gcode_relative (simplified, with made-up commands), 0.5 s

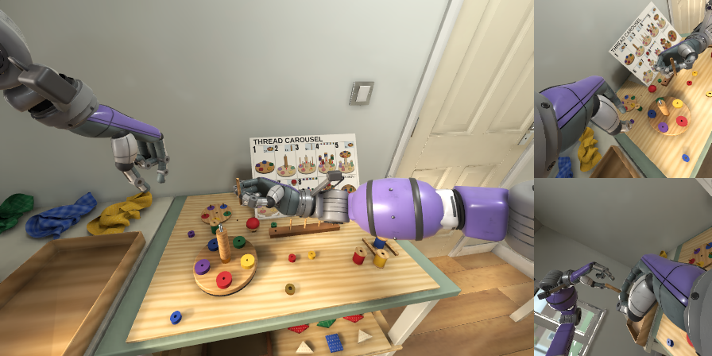R 497 4 260, -49 85 20, 86 50 0, 0, tips 18 37 106, 19 53 108, 7 45 64, -10 42 57. L 516 154 297, 0 0 -100, -89 46 0, 8, tips 15 -30 124, 15 -64 126, 6 -43 74, -10 -40 66. Base. Head -8 29. Camera 202 -13 459, 87 -13 -48, -15 -99 0

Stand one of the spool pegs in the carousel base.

T2 G91 G1 X-7.6 Y-80.0 Z26.6 A-0.1 B0.2 C1.3 S7.1
T2 M100 (thumb) 0.1 -1.6 -0.2
T2 M100 (index) 0.1 1.2 0.0
T2 M100 (middle) 0.1 0.0 0.1
T2 M100 (ring) 0.0 0.0 -1.4
